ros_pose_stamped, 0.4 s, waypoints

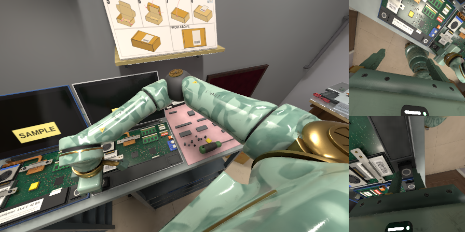R 393 97 31, 7 24 -97, -96 28 0, 29. L 401 284 272, 0 0 -100, 0 -100 0, 110. Base. Head -36 46. Camera 150 -47 478, 56 -41 -72, -59 -81 0
right_pose: {position: {x: 0.3929, y: 0.0972, z: 0.0314}, orientation: {x: -0.595, y: 0.794, z: 0.078, w: 0.101}}
right_gripper: {position: 0.0292}
left_pose: {position: {x: 0.4014, y: 0.2839, z: 0.2718}, orientation: {x: 1.000, y: 0.001, z: 0.000, w: 0.000}}
left_gripper: {position: 0.1100}
base: {forward: 0.0000, left: 0.0000, turn_left: 0.000}
head: {pan: -0.627, tilt: 0.803}

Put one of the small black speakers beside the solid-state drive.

right_pose: {position: {x: 0.3915, y: 0.0978, z: 0.0253}, orientation: {x: -0.595, y: 0.794, z: 0.078, w: 0.101}}
right_gripper: {position: 0.0180}
left_pose: {position: {x: 0.4013, y: 0.2839, z: 0.2718}, orientation: {x: 1.000, y: 0.001, z: 0.000, w: 0.000}}
base: {forward: 0.0000, left: -0.0001, turn_left: 0.000}
head: {pan: -0.624, tilt: 0.803}
